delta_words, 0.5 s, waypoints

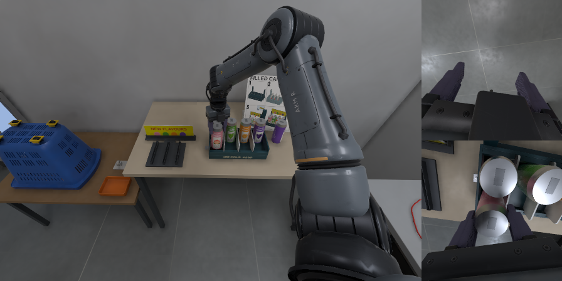R 30 562 636, 0 100 0, 95 0 32, 52. L -451 777 -82, 0 100 0, 34 0 94, 94. Base. Head -70 45. Camera 1523, 0 71 71, 100 0 0

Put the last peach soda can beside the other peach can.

R down 15 tipaway 0 open 15 L right 0 B500500500
